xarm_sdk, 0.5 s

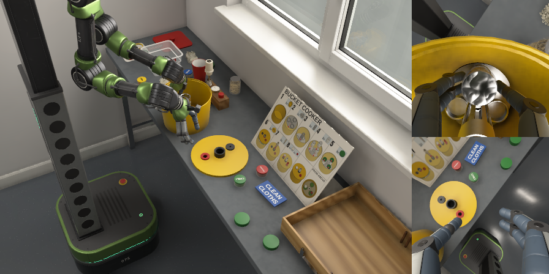R 312 -469 1043, 25 -27 -93, -75 -66 -1, 66, tips 0 -42 146, 12 41 147, -12 41 147. L 414 -80 895, -12 20 -97, 87 49 -1, 48, tips 0 32 145, 12 -33 146, -12 -32 146. Base. Camera -222 -1565 2152, 35 65 -68, 88 -48 -1
right.set_servo_cartesian([311.9, -468.8, 1042.6, -179.4, -21.3, -48.9])
right.set_gripper_position(445)
right.move_thumb(0.0, -41.8, 145.8)
right.move_index(11.5, 41.5, 146.5)
right.move_middle(-11.5, 41.2, 146.6)
left.set_servo_cartesian([413.7, -80.2, 895.2, -179.5, -13.8, 119.3])
left.set_gripper_position(325)
left.move_thumb(0.0, 32.4, 144.9)
left.move_index(11.5, -33.5, 146.3)
left.move_middle(-11.5, -32.2, 146.4)
base.move(0.0, 0.0, 0.0)

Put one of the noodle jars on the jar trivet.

right.set_servo_cartesian([312.1, -469.3, 1042.3, -179.4, -21.4, -48.9])
right.set_gripper_position(444)
right.move_index(11.5, 41.1, 146.5)
right.move_middle(-11.5, 40.9, 146.6)
left.set_servo_cartesian([415.5, -79.6, 873.5, -179.9, -14.1, 119.4])
left.set_gripper_position(226)
left.move_thumb(0.0, 19.6, 142.0)
left.move_index(11.5, -22.5, 144.4)
left.move_middle(-11.5, -21.7, 144.5)
